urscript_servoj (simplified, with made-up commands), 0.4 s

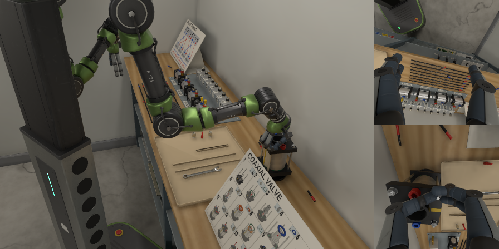R joints 44 8 97 8 -65 167, 451 -554 1029, -1 0 -100, -85 52 0, 0, tips 0 -8 129, 12 0 127, -12 13 132. L joints 7 -6 130 -34 -99 -135, 414 319 1136, 0 0 -100, 42 91 0, 126, tips 0 75 145, 12 -74 147, -12 -74 147. Torso joints 830. Base. Camera -518 -900 1780, 65 52 -55, 63 -78 1
right: servoj([0.7609, 0.1329, 1.6892, 0.1445, -1.1411, 2.9111])
right: rq_move(255)
right: set_thumb([0.000, -0.008, 0.129])
right: set_index([0.012, 0.000, 0.127])
right: set_middle([-0.012, 0.013, 0.132])
left: servoj([0.1173, -0.0972, 2.2771, -0.5862, -1.7305, -2.3543])
left: rq_move(0)
left: set_thumb([0.000, 0.075, 0.145])
left: set_index([0.012, -0.074, 0.147])
left: set_middle([-0.012, -0.074, 0.147])
set_torso([0.830])
set_base([0.000, 0.000, 0.0000])

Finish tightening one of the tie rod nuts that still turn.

right: servoj([0.7765, 0.1421, 1.6778, 0.2369, -1.1656, 2.7654])
right: set_thumb([0.000, -0.009, 0.129])
right: set_index([0.012, 0.001, 0.127])
right: set_middle([-0.012, 0.014, 0.132])
set_base([0.000, 0.000, -0.0001])
